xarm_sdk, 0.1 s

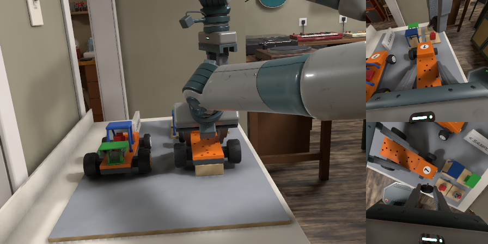R 547 -277 131, 1 0 -100, 15 -99 0, 40. L 614 -189 52, -15 -76 -64, -98 19 0, 66. Camera 813 598 343, -18 -94 -29, -98 21 -7
right.set_servo_cartesian([546.8, -277.1, 131.4, 179.8, -0.4, 8.4])
right.set_gripper_position(266)
left.set_servo_cartesian([613.9, -188.6, 51.8, 180.0, -50.4, -101.1])
left.set_gripper_position(438)

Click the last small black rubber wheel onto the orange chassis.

right.set_servo_cartesian([528.8, -246.3, 117.1, 180.0, 0.2, -8.8])
right.set_gripper_position(3)
left.set_servo_cartesian([614.0, -188.7, 51.5, 180.0, -50.1, -101.1])
left.set_gripper_position(370)
